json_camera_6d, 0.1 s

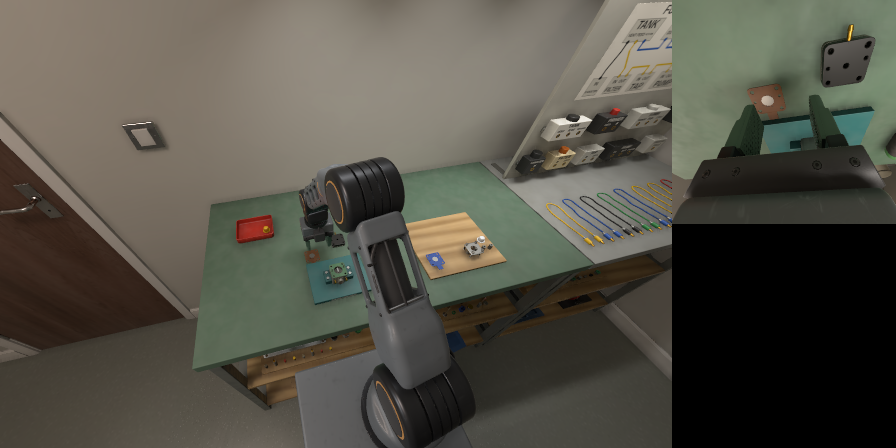R -59 60 844, 0 68 73, 97 -19 17, 56. Base. Head -15 47. Camera 714, 0 -68 -73
{"arm": {"position": [-0.059, 0.060, 0.844], "rotation": [-0.260, -0.703, 0.662, 0.966, -0.193, 0.175], "gripper": 0.056}, "base": [0.000, 0.000, 0.000], "head": [-0.262, 0.821]}

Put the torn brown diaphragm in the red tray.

{"arm": {"position": [-0.078, 0.069, 0.835], "rotation": [-0.263, -0.700, 0.664, 0.965, -0.192, 0.180], "gripper": 0.056}, "base": [0.000, 0.000, 0.000], "head": [-0.262, 0.821]}
